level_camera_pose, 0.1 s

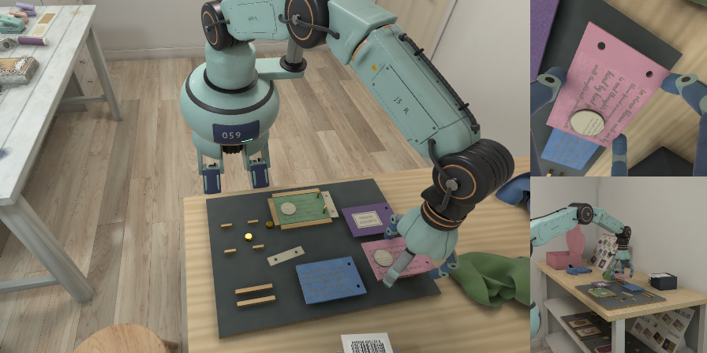R 291 547 307, -1 100 0, 20 0 -98, 98, tips 0 -64 147, 46 28 147, -45 27 147. Base. Camera 615, 3 72 69, 100 -4 0
R573637327499600500520500402098t500500500i500500500m500500500 B500500500

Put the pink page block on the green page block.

R565634334499600500519500402082t500509501i497494500m502494500
